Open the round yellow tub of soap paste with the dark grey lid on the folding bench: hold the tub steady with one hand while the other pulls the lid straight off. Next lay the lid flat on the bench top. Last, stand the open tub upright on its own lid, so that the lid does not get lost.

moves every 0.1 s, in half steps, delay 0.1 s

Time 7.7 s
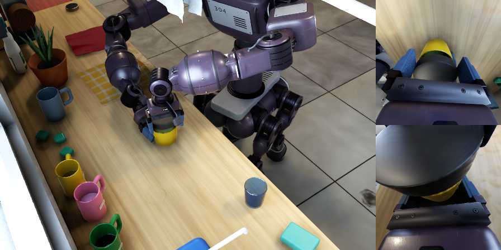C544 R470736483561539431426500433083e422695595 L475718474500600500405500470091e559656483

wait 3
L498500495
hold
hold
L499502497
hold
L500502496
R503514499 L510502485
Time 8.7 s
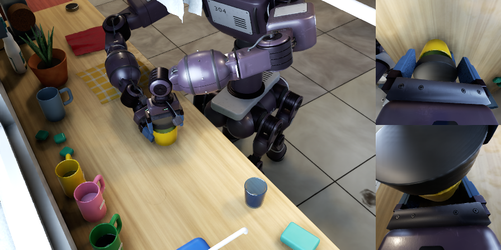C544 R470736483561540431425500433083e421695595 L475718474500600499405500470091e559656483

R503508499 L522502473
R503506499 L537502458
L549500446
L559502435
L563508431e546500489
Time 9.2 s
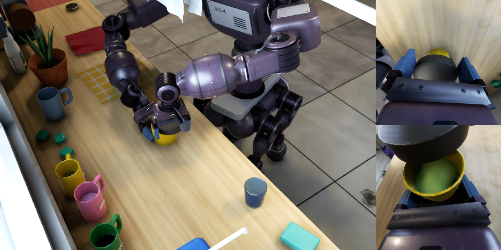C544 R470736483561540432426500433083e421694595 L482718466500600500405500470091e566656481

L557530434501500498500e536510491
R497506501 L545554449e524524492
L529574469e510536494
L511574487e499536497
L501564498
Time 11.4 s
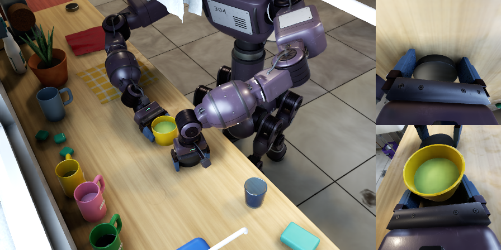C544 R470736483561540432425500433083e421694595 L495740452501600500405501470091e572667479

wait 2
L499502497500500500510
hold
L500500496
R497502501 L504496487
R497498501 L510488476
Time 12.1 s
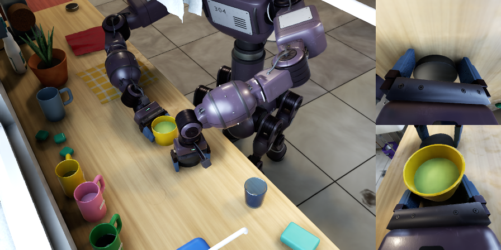C544 R470736483561540432425500433083e421694595 L495740451501600500405501470094e572667479

R497492501 L514474458
R497484501 L518456446
R500476500 L520440436
R502476501 L521436435
R500478500 L519440443
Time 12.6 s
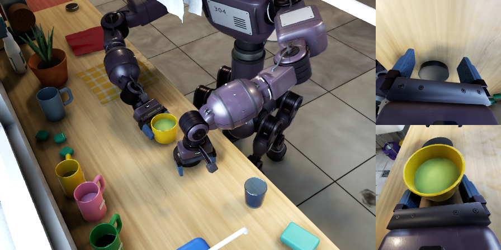C544 R470732483561541432425500433083e420690595 L500728436500600500405500470094e573663479

R498480499 L514450453
R500482500 L511460465
R500488500 L506476479
R500496500 L504492491500500500500
hold
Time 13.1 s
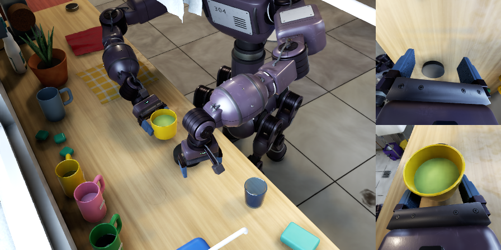C544 R470728483561541432425500433083e420687595 L502719428501600500405501470094e571661479

hold
L500500500
R503500499
R510500489
R520500477
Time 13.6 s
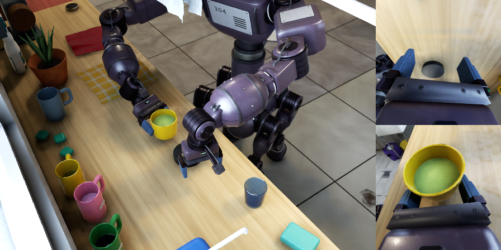C544 R470728483561541432425500433083e420687595 L502719428500600500405500470094e571661479

R533500465
R542500456
R549500446
R551500443
R549500446
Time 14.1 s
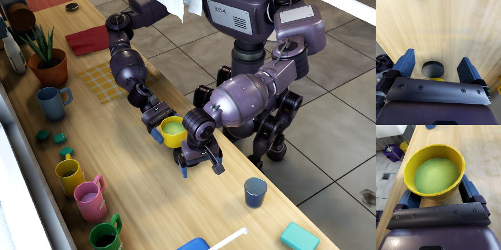C544 R480728471561541432426500433083e427688585 L502719428500600500405500470094e571661479

R543502454
R534506463
R524510474
R512514484
R505516494
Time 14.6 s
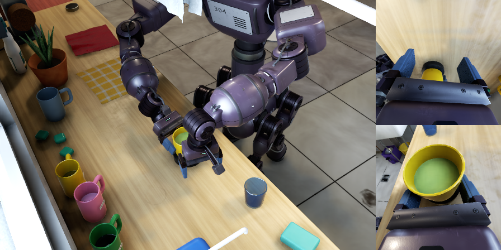C544 R489729461561541432425500433083e439690574 L503719428500600500405500470094e571661479

R503514499
hold
R500508500
hold
hold
hold
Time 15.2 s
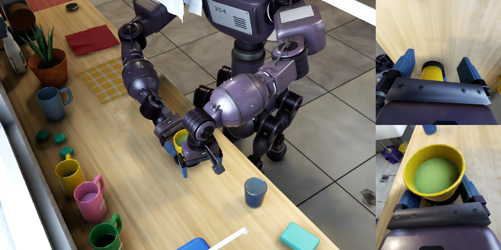C544 R490731461561540432425500433083e440692574 L503719428500600500405500470094e571661479

R500500500500500500500
hold
hold
hold
R500500500
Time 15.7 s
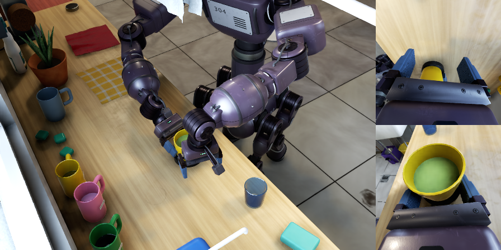C544 R490731461561540432425500433082e440692574 L503719428500600500405500470094e571661479

hold
hold
hold
R500500500500500500512
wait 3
R499502502
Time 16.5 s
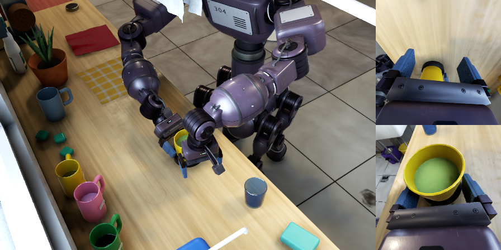C544 R490731461561540432425500433094e440692574 L503719428500600500405500470094e571661479

R491502509
R481500520
R467492535
R459480547
R451464554
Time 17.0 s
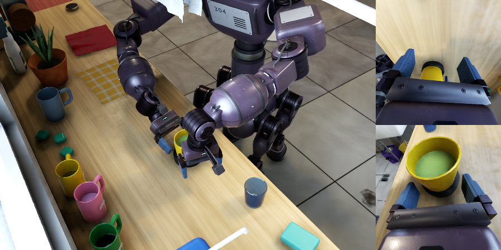C544 R485730466561540431425500434094e435691577 L502719428500600500405500470094e571661479

R449456557
R454452553
R463454544
R473462531
R480472522
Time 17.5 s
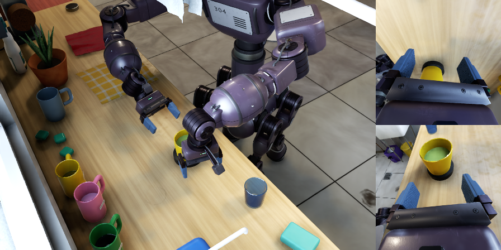C544 R473718479561540431425499434094e422682591 L503719428500600500405500470094e571661479

R490484511
hold
hold
R498500499
hold
hold
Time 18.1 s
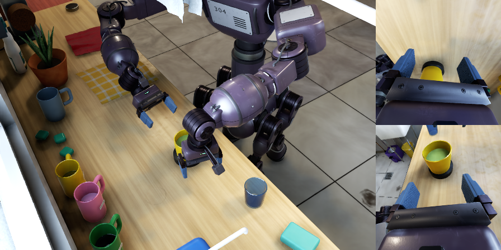C544 R472716481561540432425500433094e419679594 L502719428500600500405500470094e571661479

hold
hold
hold
hold
hold
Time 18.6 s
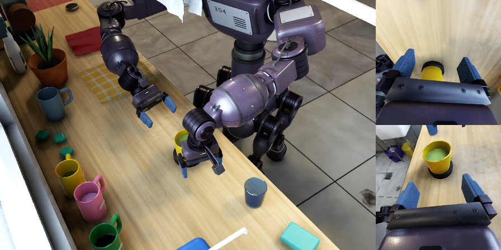C544 R472716481561540432425500433094e419679594 L502719428500600500405500470094e571661479

hold
hold
hold
hold
hold
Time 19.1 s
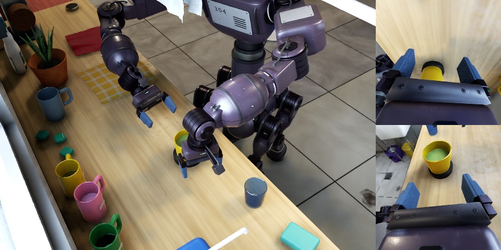C544 R472716481561540432425500433094e419679594 L503719428500600500405500470094e571661479

done
